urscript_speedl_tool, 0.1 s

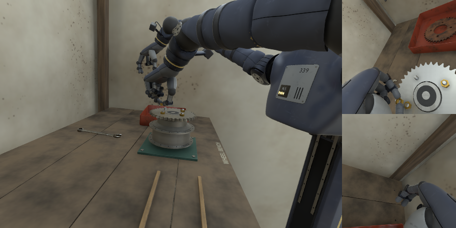R -113 5 844, 0 100 0, -86 0 51, 61, tips 15 9 124, 24 84 125, 6 85 125, -10 40 66, -21 39 59. L -21 106 530, 0 100 0, 67 0 -74, 2, tips 18 -34 106, 18 -58 108, 7 -45 63, -10 -42 56, -22 -41 51. Base. Camera 246, 2 23 97, 100 -8 0

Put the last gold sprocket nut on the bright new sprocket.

speedl(in_tool([0.000, 0.000, 0.000, 0.00, 0.00, 0.00]), a=5) # right
rq_move(95) # right
set_thumb([0.000, 0.000, 0.000]) # right
set_index([0.000, 0.000, 0.000]) # right
set_middle([0.000, 0.000, 0.000]) # right
set_ring([0.000, 0.000, 0.000]) # right
set_little([0.000, 0.000, 0.000]) # right
speedl(in_tool([0.132, -0.108, 0.011, 0.00, 0.00, 0.00]), a=5) # left
rq_move(255) # left
set_thumb([0.000, 0.000, 0.000]) # left
set_index([0.000, 0.000, 0.000]) # left
set_middle([0.000, 0.000, 0.000]) # left
set_ring([0.000, 0.000, 0.000]) # left
set_little([0.000, 0.000, 0.000]) # left
set_base([0.000, 0.000, 0.00])
